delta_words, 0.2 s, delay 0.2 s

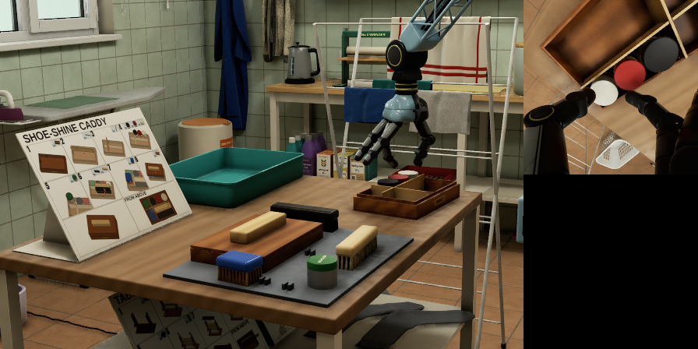R 374 448 2139, 1 100 0, -97 1 -24, 44, tips 0 -35 176, 30 123 159, 0 32 178, -30 123 158. Base. Camera 1408, 0 22 98, 100 2 0

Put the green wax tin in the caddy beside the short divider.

R left 44 up 6 near 111 tipaway 0 open 1t500500500i500503497m500501500r500501499 B500500500
